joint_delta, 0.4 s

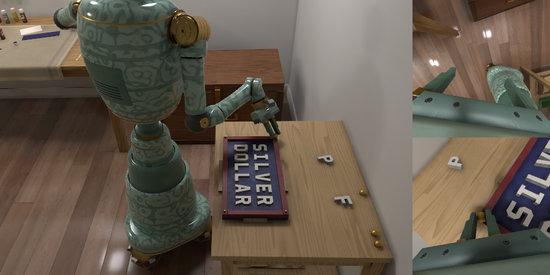R joints -20 10 23 116 19 -118 -55, 189 -516 52, -16 -59 -79, -96 27 0, 21. L joints 23 67 -46 108 87 -89 61, 349 383 73, 0 0 -100, 0 -100 0, 110. Torso joints 418. Base. Camera -925 -943 1055, 62 43 -65, 53 -84 -5

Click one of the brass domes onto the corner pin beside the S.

R497507496484497519503479 L502499499501500496504500
